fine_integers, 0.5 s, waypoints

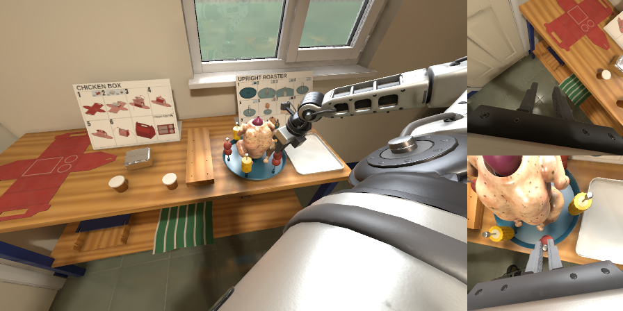R 334 -467 143, 31 -4 -95, -13 -99 0, 11. L 466 371 284, 50 7 -86, 14 -99 0, 30. Base. Head -40 45. Camera 103 -52 551, 54 -45 -71, -64 -77 0
33396,-46732,14330,30769,-1951,4883,1121,46569,37078,28398,-29915,-2111,-8079,3020,0,0,0,-6946,7849

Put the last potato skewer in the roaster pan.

33357,-46933,13091,30763,-1959,4881,930,46561,37083,28402,-29914,-2112,-8080,3020,-2,-4,-2,-6943,7849
